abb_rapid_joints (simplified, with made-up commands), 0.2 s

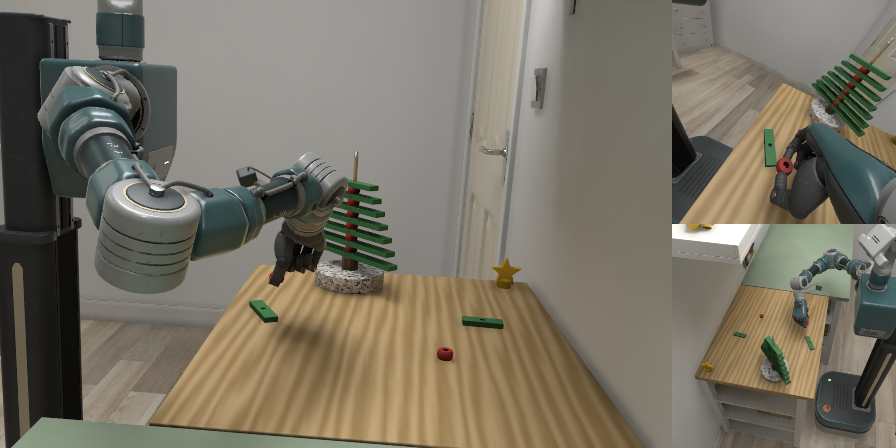R joints 57 55 -69 125 100 -67 -23, 325 -51 77, -27 0 -96, 1 100 -1, 9, tips 18 29 107, 18 62 108, 7 44 69, -10 41 61, -21 40 55. Torso joints 628. Base. Camera 470 -1115 409, -5 98 -21, 100 6 5
MoveAbsJ [57.4,55.5,-69.1,125.2,99.7,-66.9,-23.0], v10, fine, tool0;
g_MoveTo 8.6;
Set_thumb [17.9,29.1,106.5];
Set_index [17.8,61.5,108.1];
Set_middle [6.6,43.8,68.5];
Set_ring [-9.9,40.7,60.9];
Set_little [-21.4,40.0,55.1];
Set_torso [628.4];
Set_base [0.0,0.0,0.0];

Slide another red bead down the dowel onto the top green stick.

MoveAbsJ [63.6,49.0,-69.0,121.6,99.5,-67.6,-13.8], v300, fine, tool0;
g_MoveTo 6.1;
Set_thumb [17.7,29.8,106.1];
Set_index [18.3,58.2,106.6];
Set_middle [6.6,43.8,68.9];
Set_ring [-10.0,40.5,61.0];
Set_little [-21.1,40.0,55.0];
Set_base [0.2,0.1,0.0];
